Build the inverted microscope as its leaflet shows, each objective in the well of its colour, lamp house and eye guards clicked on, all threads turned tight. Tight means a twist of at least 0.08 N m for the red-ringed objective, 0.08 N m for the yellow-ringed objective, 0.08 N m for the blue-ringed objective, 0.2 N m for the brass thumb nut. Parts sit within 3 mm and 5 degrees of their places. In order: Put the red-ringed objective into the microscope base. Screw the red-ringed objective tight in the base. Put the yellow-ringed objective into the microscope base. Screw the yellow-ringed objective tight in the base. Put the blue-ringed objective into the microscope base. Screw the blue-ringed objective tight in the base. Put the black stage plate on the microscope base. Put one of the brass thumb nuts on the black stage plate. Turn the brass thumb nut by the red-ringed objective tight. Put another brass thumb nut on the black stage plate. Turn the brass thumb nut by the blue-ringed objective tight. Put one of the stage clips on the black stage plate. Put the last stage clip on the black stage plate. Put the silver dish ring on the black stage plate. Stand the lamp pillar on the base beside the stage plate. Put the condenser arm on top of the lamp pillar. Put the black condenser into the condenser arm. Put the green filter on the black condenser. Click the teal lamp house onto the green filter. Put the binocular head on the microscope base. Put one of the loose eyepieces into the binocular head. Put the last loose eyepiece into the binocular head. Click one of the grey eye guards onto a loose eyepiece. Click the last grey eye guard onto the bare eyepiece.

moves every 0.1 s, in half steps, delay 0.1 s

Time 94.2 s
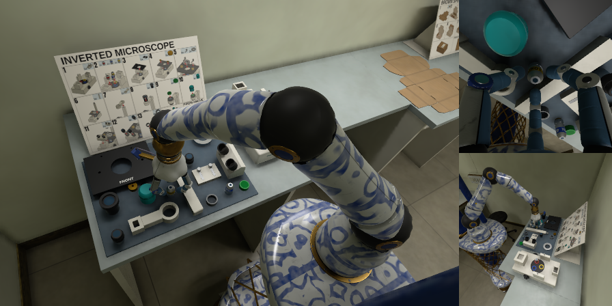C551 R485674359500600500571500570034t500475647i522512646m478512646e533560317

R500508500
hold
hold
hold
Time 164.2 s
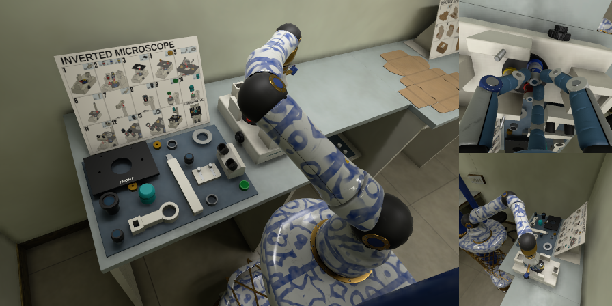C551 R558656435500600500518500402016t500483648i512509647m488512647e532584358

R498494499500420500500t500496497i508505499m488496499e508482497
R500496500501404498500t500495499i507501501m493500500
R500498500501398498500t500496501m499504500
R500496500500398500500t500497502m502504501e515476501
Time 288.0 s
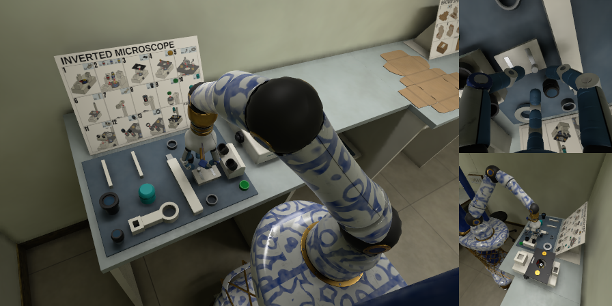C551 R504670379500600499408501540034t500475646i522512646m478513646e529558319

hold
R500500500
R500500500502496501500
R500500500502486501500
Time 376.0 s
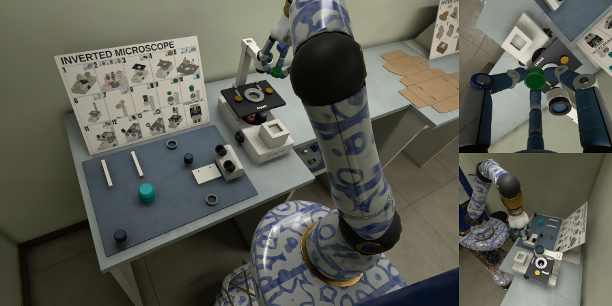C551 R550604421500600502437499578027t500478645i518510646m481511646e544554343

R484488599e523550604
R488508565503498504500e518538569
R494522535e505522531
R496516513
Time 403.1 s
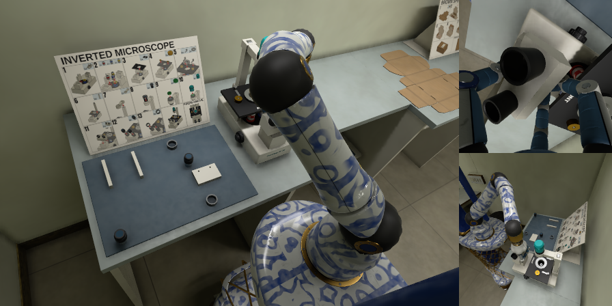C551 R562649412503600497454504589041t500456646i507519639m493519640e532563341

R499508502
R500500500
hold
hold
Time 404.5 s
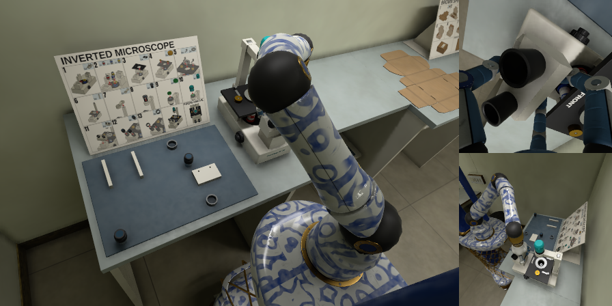C551 R562651412503600497454504589082t500442647i534528646m465528646e532563342

Rt500503500i508497501m492497501
Rt500505500
Rt500505500i501498500
Rt500505500
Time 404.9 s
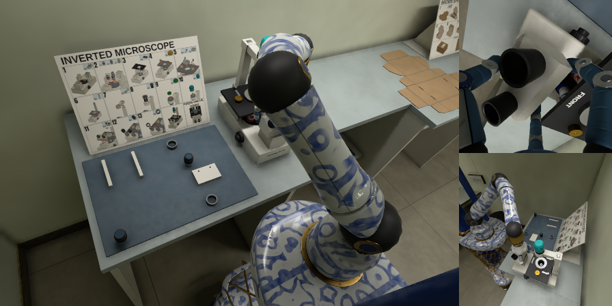C551 R562651412503600497454504589086t500446647i543525647m457525647e532563342

hold
hold
R500484500
R499458502e505490489
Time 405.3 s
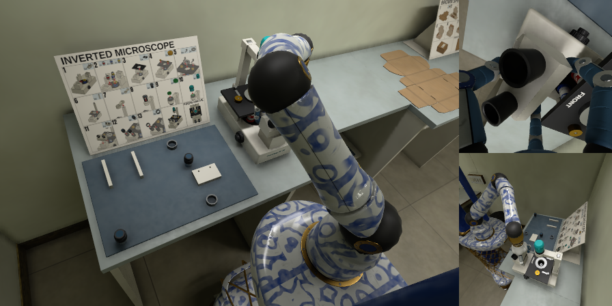C551 R562650412503600497454504589084t500449647i543525647m457525647e532563341

R499440502e509486486
R499432502e513482486
R499446502e511484490
R502476501
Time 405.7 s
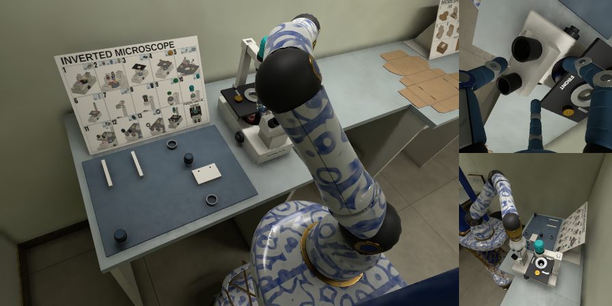C551 R561637412503600497454504589084t500449647i543525647m457525647e534559338

R500496500
hold
hold
R481488493t500505500i495497500m504497500
R459476484t500511500i490494500m509494500
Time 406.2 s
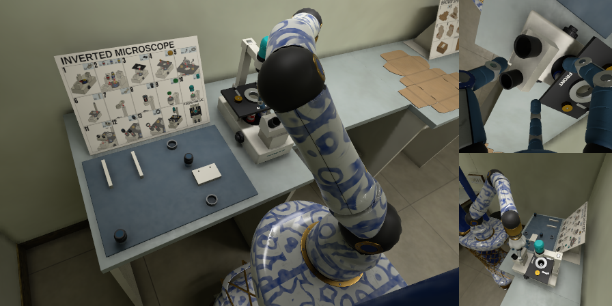C551 R561636412503600497454504589084t500449647i543525647m457525647e534559337

R428480470t500512500i490494500m510494500e481500456
R404492460t500512500i490494500m510494500e471508444
R392498457501502503500t500512500i489494500m511494500e471510441
R390500456501502503500t500505499i494496499m506496499e474512443
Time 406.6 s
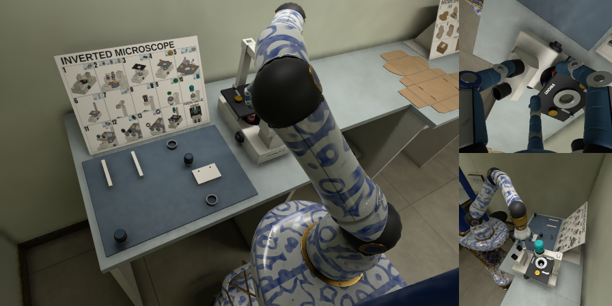C551 R543633405503600498454504589058t500463647i532518647m467519647e529560325

R390500456t500517494i478488491m522487491e478516449
R389500458501500503500t500503500i498499500m503498500e480518455
R390502456t500510498i488493496m512493496e480518459
R392508457501500503500t500519492i479488488m521488488e480522464
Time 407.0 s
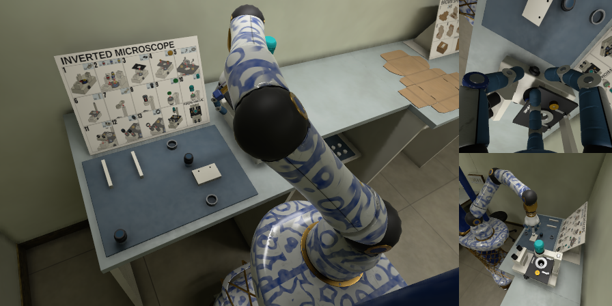C551 R518633396502600499455502589030t500475645i519511644m481511644e524564315

R401530461t500497501i505503502m495503502e478530472
R413556465501500503500e475536479
R442584477t500485506e471540486
R472604489i509505503e471544495
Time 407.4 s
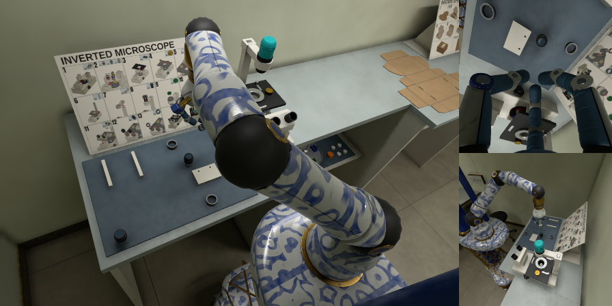C551 R497642388501600500455501589031t500475645i519511645m480511645e518572310

R492602498501500503500t500498501e477540502
R499590502e482534505
R502568501501500503500e487526505
R503546499e490520502
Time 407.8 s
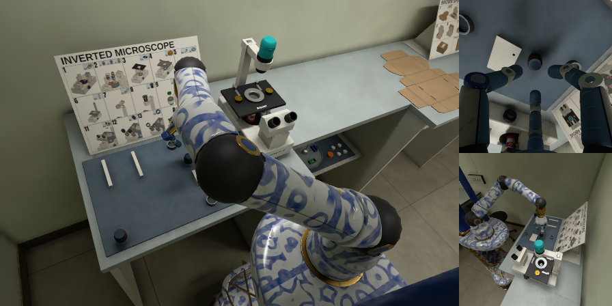C551 R495663387501600500455501589041t500471647i525514646m476514646e513580311

R503524499
hold
hold
R500498500
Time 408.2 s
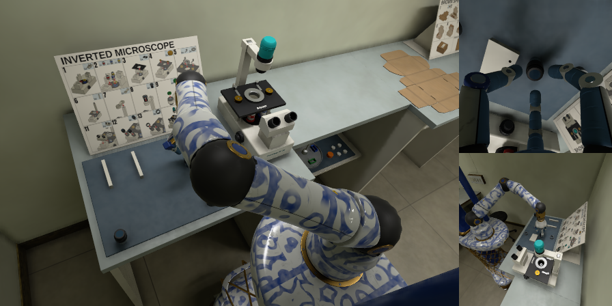C551 R496668387500600500455500589041t500471647i525514646m475514646e512581311

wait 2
R500506500
R501512498500502500500
R501516498
R500516500
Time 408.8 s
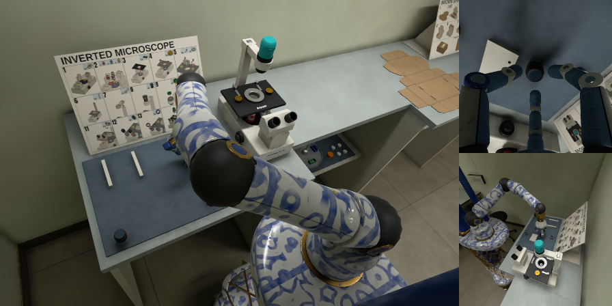C551 R495670387500600500455500590041t500471647i525514646m475514646e512582311

R500522500
R500526500
R500520500
R500510500
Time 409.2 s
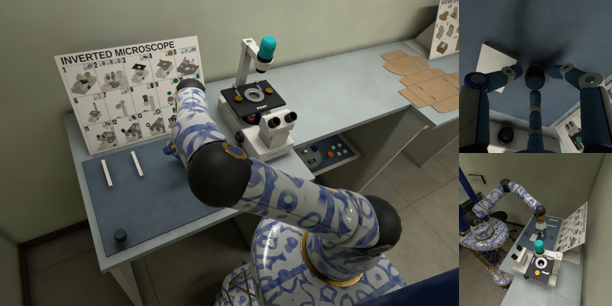C551 R495675387500600500455500590041t500471647i525514646m475514646e511584312

hold
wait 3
Rt500503500i498499500m502499500
Rt500509500i494496500m507496500
Rt500512500i490494500m510494500
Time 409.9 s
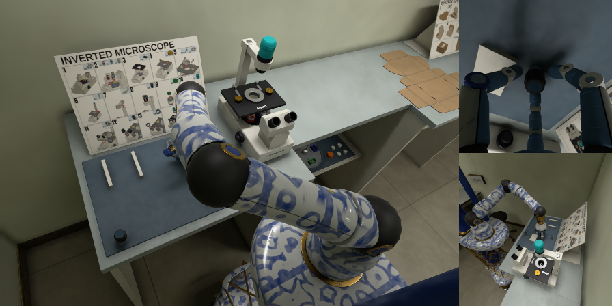C551 R495675387500600500455500590039t500472647i524514646m476514646e511584312

Rt500508500i493496500m507496500
Rt500504497i494497497m506497497
Rt500511493i486492491m515491490
Rt500514492i484491490m518490489
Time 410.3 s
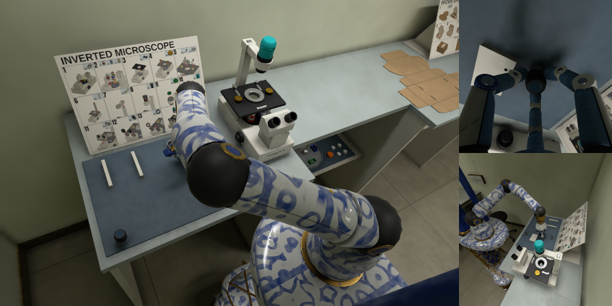C551 R495675387500600500455500590026t500479647i518510646m482511647e511584312

Rt500513494m516490491
Ri485492492
R500496500
R500488500
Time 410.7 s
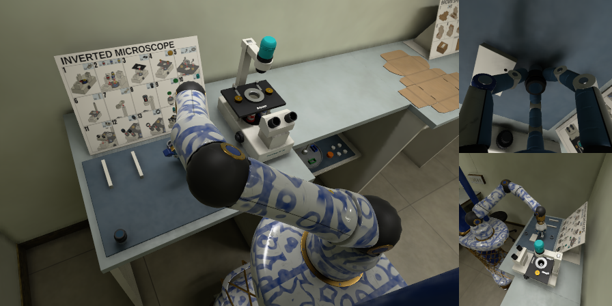C551 R495675387500600500455500590024t500480645i517510645m482510645e511584312

R502464501e506486492
R503436499502500501500e512474484
R505406498507500503500e523454471
R513384500514500507500t500515493i483491490m518489489e535438459
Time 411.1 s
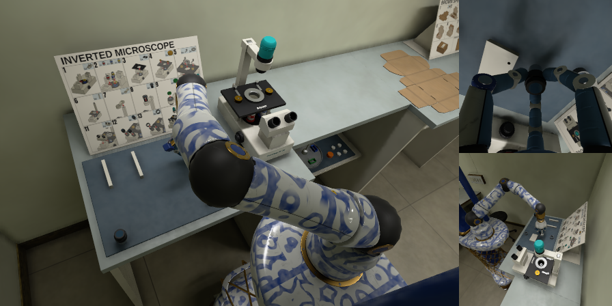C551 R496665387499600502455498590024t500480645i517510645m482510645e514578308

R546388502518498509500t500517492i481489489m520487488e545432453
R577404506520498510500t500519491i478488487m523486486e552434452
R605430508522500510500e556438454
R622452510522500510500e558444459
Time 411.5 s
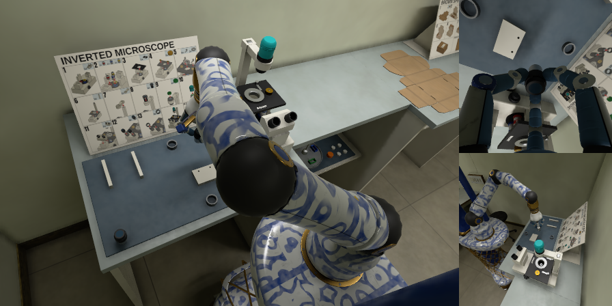C551 R508642388491598516455482588023t500480645i517510645m482510645e526563297

R626464510522500510500m523486485e560448467
R628466511524500509500e561452474
R630466512522500509500e561454480
R628468511521500508500e555460491
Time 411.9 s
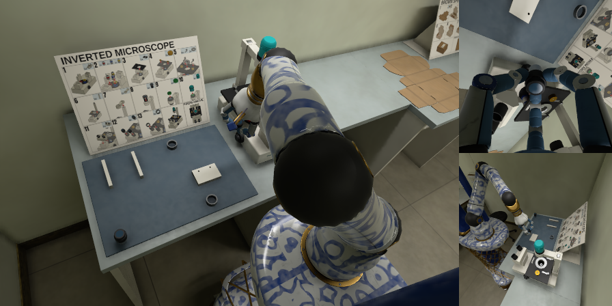C551 R535633390482593533458463583023t500481645i517510645m483510645e540551292

R618474513517500506500
R603480512513502504500
R568498515508502502500
R533514518505500498500
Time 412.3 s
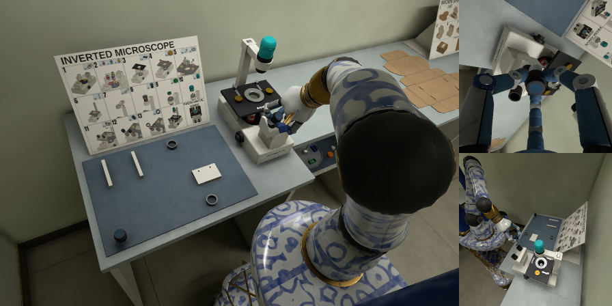C551 R559628393476587543461451578023t500481645i517510645m483510645e550544295

R512514512m522485485
hold
Rt500515493i482489490m519486488
Rt500512494i487492493m515489491
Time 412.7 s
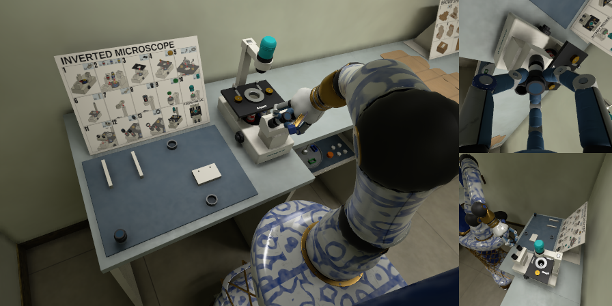C551 R562630395477587544460450577023t500480645i517510645m482510645e552542297

hold
hold
R497504505
R496508509
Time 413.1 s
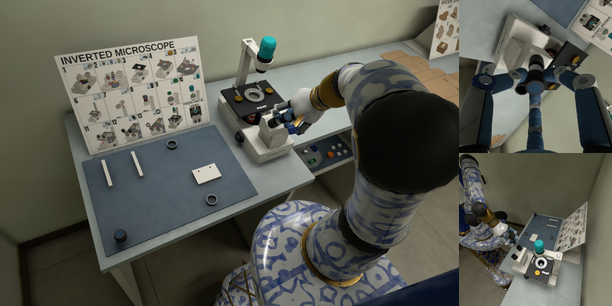C551 R562631395477587544460450577024t500480646i517509645m482509645e552542298

R496512509
R497512507
R496514509
R495518511
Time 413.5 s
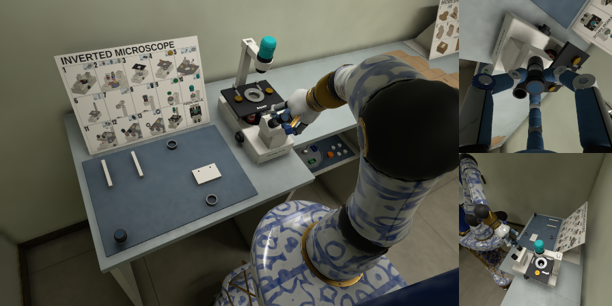C551 R561634397477587544460450577024t500480646i517509645m482509645e554541301

R495520511
R496518509t500514493i485491492m516489490
R497512505t500516492i483490490m519488488
R498508504t500513494i487492493m515490491
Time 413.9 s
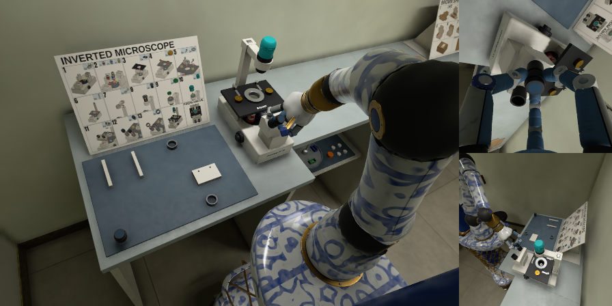C551 R560638399477587544460450577024t500480646i517509645m482509645e558539305

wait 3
Rt500507497i493496497m508494496
Rt500499500i499500500m501500500
R500500500i501500500m499500500
Rt500499500i501501500m499501500
Rt500498500i502501500m498501500
Rt500497500i502501500m498501500
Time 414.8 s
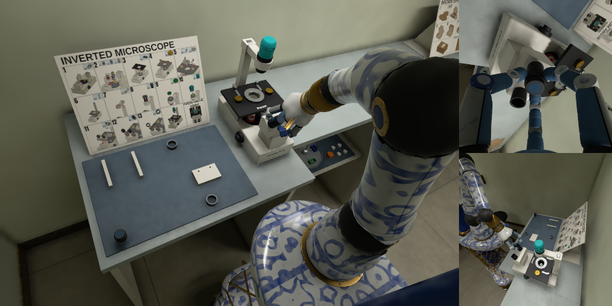C551 R560638399477587544460450577029t500477646i519511645m480511646e558539306

Rt500496500i503502500m496502500
Ri503502500m497502500
Rt500497501i504502501
Ri503502501m498502501
Rt500498501
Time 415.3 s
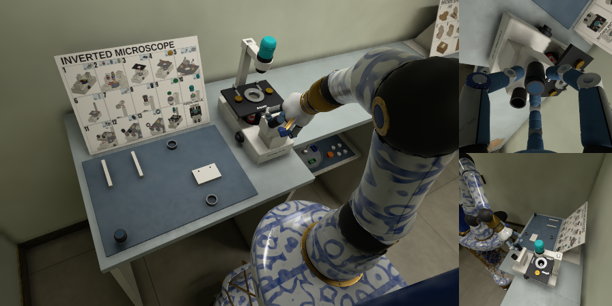C551 R560638399477587544460450577037t500473646i523513646m477513646e558539306

R500498500i502501501
Rt500499500
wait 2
R501498498
R499484493
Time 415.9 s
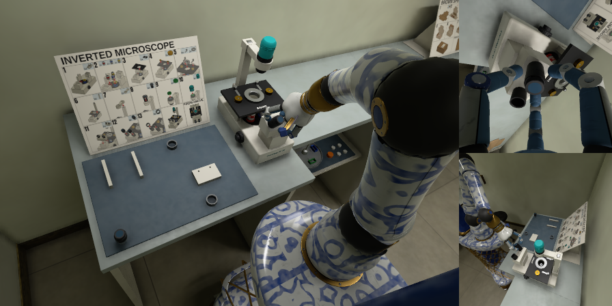C551 R560638399477587544460450577041t500471647i525514647m476514646e558539305

R492464485
R460460485501500503500
R415476497502498505500
R384492502499496506500
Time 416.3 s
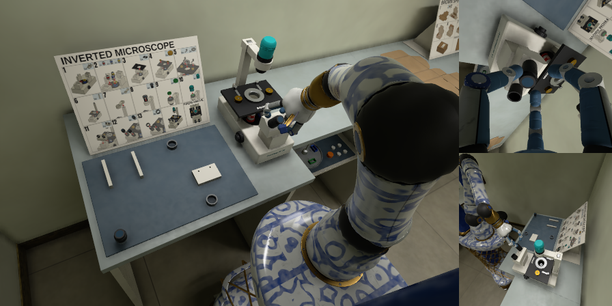C551 R553631397476586545461449577041t500471647i525514647m476514646e550544296

R371498496497494505500
R370502484496494505500
R373506474493494505500
R375508464491494505500
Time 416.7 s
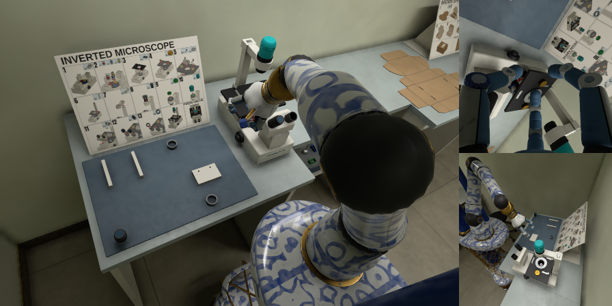C551 R525631395472587542459450577041t500471647i525514647m476514646e542550292

R378512454490496502500
R383516444488496501500e465540472
R388520437485496499500e467540473
R394524429484496497500e469540476
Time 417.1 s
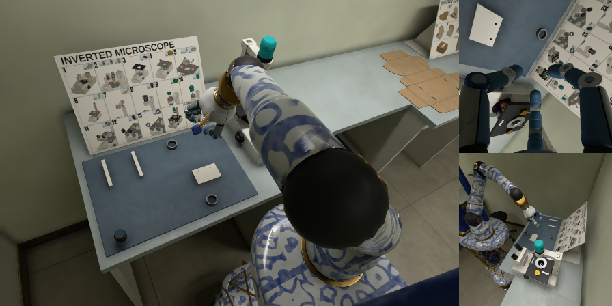C551 R498634384471590534457457579041t500471647i525514647m476514646e533559285

R400530423485496495500e472540475
R406534415486498493500e476540477
R413538409484500492500e477538478
R424542405482500491500e478540481
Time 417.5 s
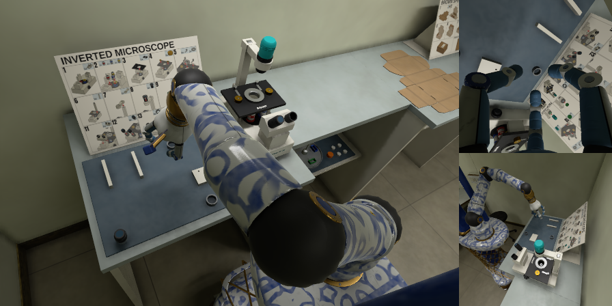C551 R477641366476594523454468583041t500471647i525514647m476514646e527568280

R432546401481500489500e479540483
R442548394481502484500e481542484
R450552392482502482500e483540485
R462556395482504482500e482542487
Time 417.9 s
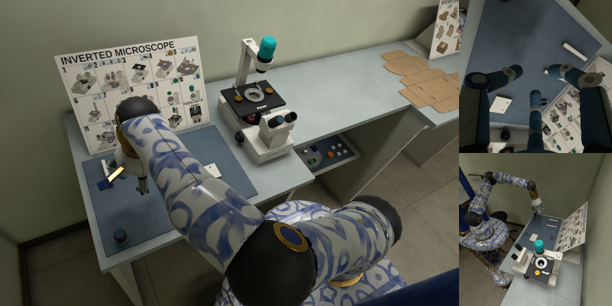C551 R463652343487599511453485587041t500471647i525514647m476514646e523578275

R473556405483506481500
R483554425487504485500
R491550454
R497534479496500498500
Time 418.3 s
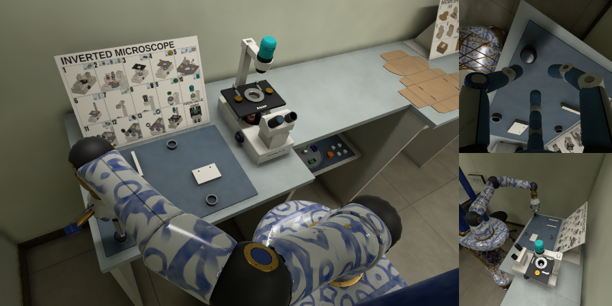C551 R457664325500600501455499589041t500471647i525514647m476514646e520586273

R499514493
hold
R502498501499500502500
hold
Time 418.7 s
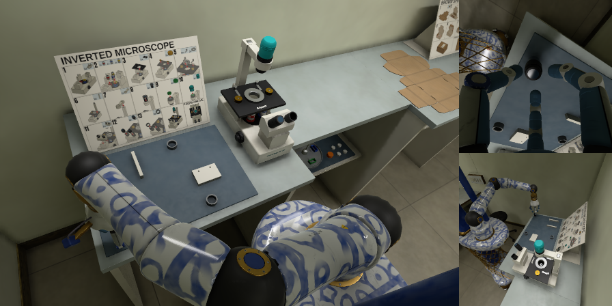C551 R457668323500600500455500589041t500471647i525514647m476514646e520587273

hold
R500500500
hold
R502508496
R503514495
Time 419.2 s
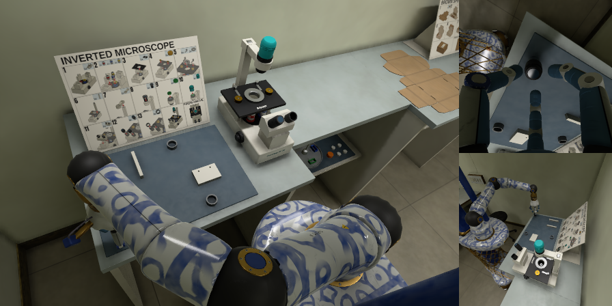C551 R457668323500600500455500589041t500471647i525514647m476514646e520587273

R502516496
R500516500e497512496
R500522500e495516496
R500526500e495516497
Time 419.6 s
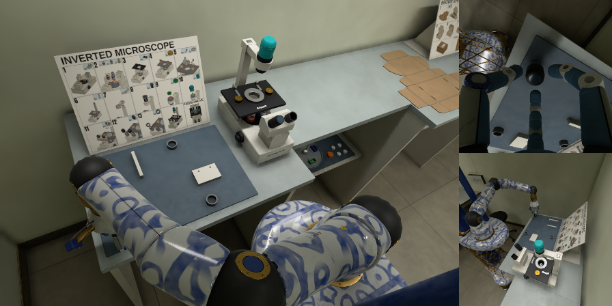C551 R458672322500600500455500589041t500471647i525514647m476514646e519589272

R500520500
R502510501
hold
R500500500
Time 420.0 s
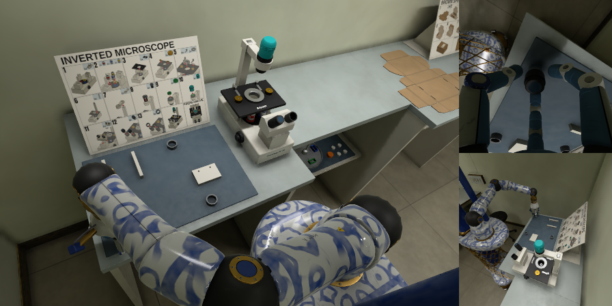C551 R458675322500600500455500589041t500471647i525514647m476514646e519591272

R500500500
hold
Rt500503500i497499500m502499500
Rt500509500i492496500m507496500
Rt500512500i489494500m510494500
Rt500503499i495498499m504498499
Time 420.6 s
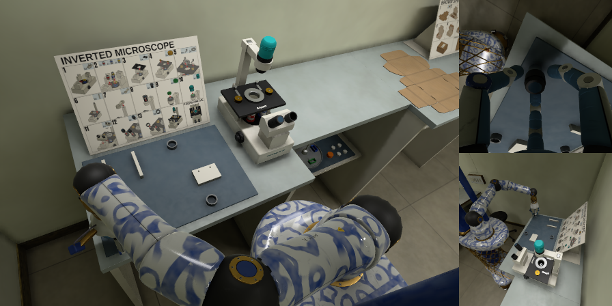C551 R458675322500600500455500589032t500476647i521512647m479512647e519591272

Rt500509496i488493494m512493494
Rt500516491i480488487m521488487
Rt500521489i475486484m525485484
hold
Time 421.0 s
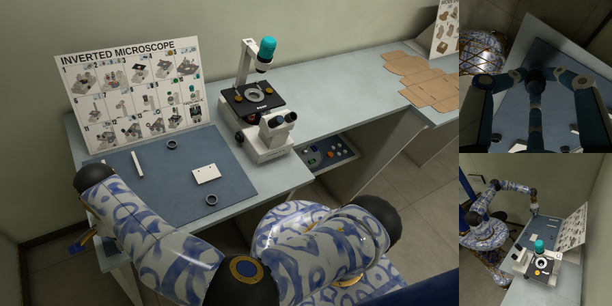C551 R458676322500600500455500589024t500480646i517510646m482510646e519591272

R500498500t500514494i483491491m518490491
R500494500t500513494i484491491m517490491
R501486503
R502466510
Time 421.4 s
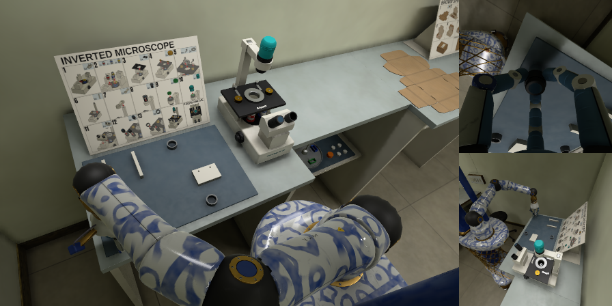C551 R458675322500600500455500589024t500480646i517510646m482510646e519590272

R505444522502498501500
R510428554505496507500e509464513
R519424585509496513500t500514493i483490490m518489489e511458519
R528428598511496514500t500516492i480489488m521488487e513454524
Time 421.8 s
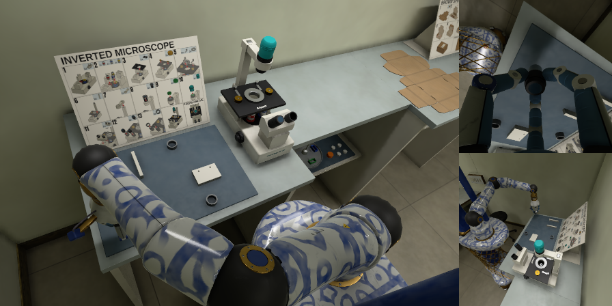C551 R459662331496600503453495588024t500480646i517510646m482510646e521582275

R535432601512496512500t500518491i478487486m523486486e511456528
R542434602512496512500t500519490i477487485m524486485e511458528
R548436599513498511500
R556440596513498511500
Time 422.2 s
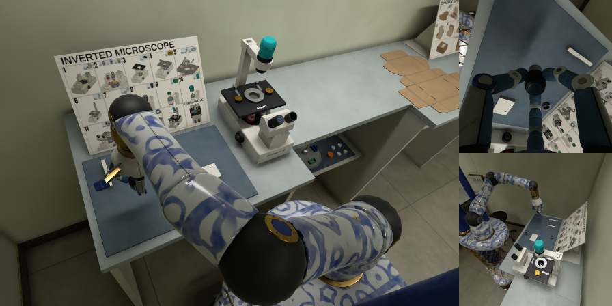C551 R467647354485598511452483586023t500480645i517509645m482510645e524572282

R564442593514498509500e520460527
R572444590514500507500e519464525
R579448585513500506500e523462527
R586452579513500506500e527460526
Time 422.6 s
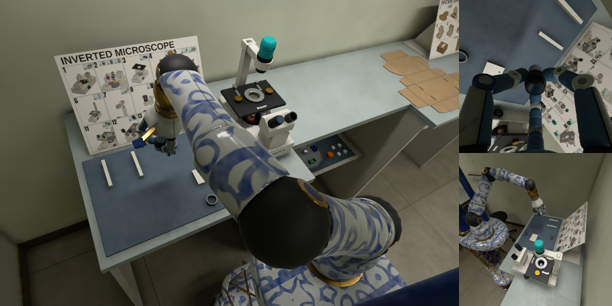C551 R482634374478596520453472583023t500480645i517509645m482510645e529562288

R592456576513502504500e530462526
R598460569513502504500e531462524
R603466563512502503500e533464525
R610472557511502501500e535464524
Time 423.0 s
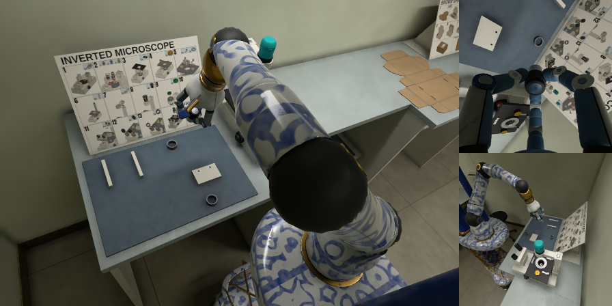C551 R504624391474592529454462580023t500480645i517509645m482510645e537553294

R613476550511504501500e538466523
R618482541511504501500e540468519
R621488534511504501500e541472517
R624496524509504500500
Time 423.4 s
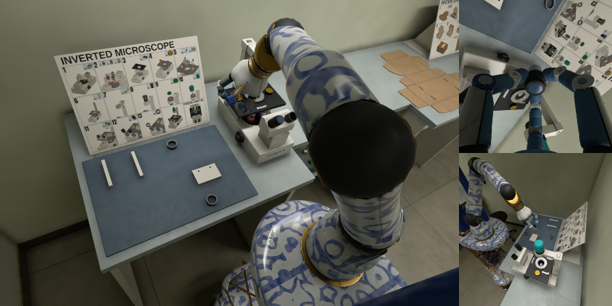C551 R530620401473589537457455578023t500480645i517509645m482510645e546545299

R625502516508504497500
R626508505506506496500m524485485
R623516497505506498500
R612524489504504497500
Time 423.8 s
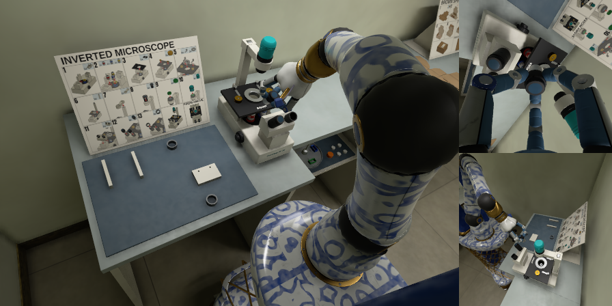C551 R558621404475587542459451577023t500480645i517509645m482510645e557540303

R596530486502504496500
R561534494502504496500
R530534503
R509520504
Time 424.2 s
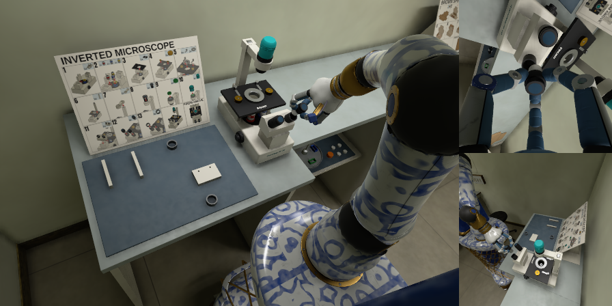C551 R575628402476587544460450577023t500480645i517509645m482510645e564536308

R501506503
R498500499
R500498500
hold
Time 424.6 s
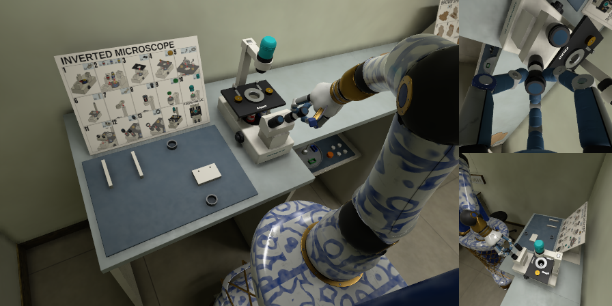C551 R576630402477587544460450577023t500480645i517509645m482510645e565536308

hold
R498506504
R497510507
R496512509
